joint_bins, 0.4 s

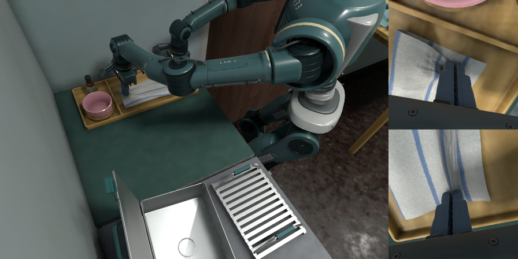R joints 72 -6 -92 61 73 -79 15, 476 102 828, 5 4 -100, 81 -59 2, 2. L joints 75 30 -90 53 -101 76 -94, 603 277 825, 5 7 -100, 87 -49 1, 2. Torso joints 401. Base. Camera 72 859 1617, 22 -55 -80, -89 -44 6

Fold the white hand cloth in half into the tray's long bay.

127 127 128 126 127 129 127 12 127 127 128 126 128 127 127 1 128 128 128 128
